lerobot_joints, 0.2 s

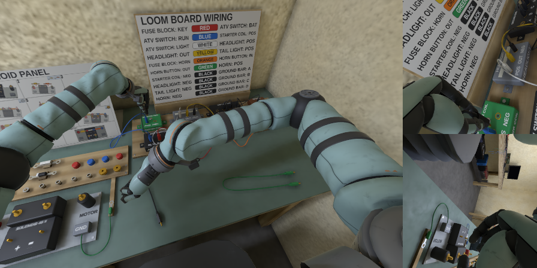R joints 78 42 -76 121 89 -36 -52, 343 91 145, 46 54 -71, -76 65 -1, 12, tips 14 22 91, 14 57 92, 6 36 62. L joints 77 28 -51 64 81 -74 35, 649 41 144, 1 0 -100, -84 54 -1, 0, tips 12 -31 105, 13 -50 106, 5 -38 53. Torso joints 279. Base. Head -16 43. Camera 120 -23 546, 64 -20 -74, -27 -96 2
{"right_j1.pos": 78.2, "right_j2.pos": 41.7, "right_j3.pos": -76.3, "right_j4.pos": 121.4, "right_j5.pos": 89.4, "right_j6.pos": -35.7, "right_j7.pos": -52.3, "right_grip.pos": 15, "right_thumb_x.pos": 14.3, "right_thumb_y.pos": 22.2, "right_thumb_z.pos": 90.9, "right_index_x.pos": 14.3, "right_index_y.pos": 57.2, "right_index_z.pos": 91.7, "right_middle_x.pos": 5.6, "right_middle_y.pos": 36.3, "right_middle_z.pos": 61.8, "left_j1.pos": 76.6, "left_j2.pos": 28.2, "left_j3.pos": -50.7, "left_j4.pos": 64.0, "left_j5.pos": 80.9, "left_j6.pos": -74.2, "left_j7.pos": 34.6, "left_grip.pos": 0, "left_thumb_x.pos": 12.1, "left_thumb_y.pos": -31.0, "left_thumb_z.pos": 104.8, "left_index_x.pos": 13.1, "left_index_y.pos": -49.6, "left_index_z.pos": 106.0, "left_middle_x.pos": 5.4, "left_middle_y.pos": -37.9, "left_middle_z.pos": 53.1, "t1.pos": 279.4, "forward.pos": 0.0, "left.pos": 0.0, "turn_left.pos": 0.0, "pan.pos": -16.0, "tilt.pos": 43.0}

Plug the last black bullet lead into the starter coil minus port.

{"right_j1.pos": 78.2, "right_j2.pos": 41.7, "right_j3.pos": -76.3, "right_j4.pos": 121.3, "right_j5.pos": 89.5, "right_j6.pos": -35.7, "right_j7.pos": -52.4, "right_grip.pos": 15, "right_thumb_x.pos": 14.3, "right_thumb_y.pos": 22.2, "right_thumb_z.pos": 91.0, "right_index_x.pos": 14.1, "right_index_y.pos": 58.0, "right_index_z.pos": 91.1, "right_middle_x.pos": 5.6, "right_middle_y.pos": 36.6, "right_middle_z.pos": 61.7, "left_j1.pos": 79.2, "left_j2.pos": 20.3, "left_j3.pos": -53.7, "left_j4.pos": 51.3, "left_j5.pos": 73.5, "left_j6.pos": -69.2, "left_j7.pos": 32.3, "left_grip.pos": 0, "left_thumb_x.pos": 14.6, "left_thumb_y.pos": -45.4, "left_thumb_z.pos": 99.3, "left_index_x.pos": 15.9, "left_index_y.pos": -35.1, "left_index_z.pos": 100.1, "left_middle_x.pos": 5.4, "left_middle_y.pos": -37.9, "left_middle_z.pos": 52.9, "t1.pos": 279.4, "forward.pos": 0.0, "left.pos": 0.0, "turn_left.pos": 0.0, "pan.pos": -16.1, "tilt.pos": 43.0}
